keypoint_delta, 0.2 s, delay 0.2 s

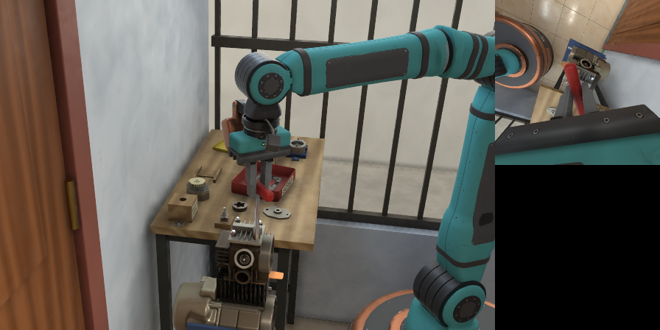R 33 499 959, 0 100 0, -89 0 -45, 18. Base. Camera 712, 1 42 91, 100 -3 0

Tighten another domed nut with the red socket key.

R501500499485500474517501529 B500500500
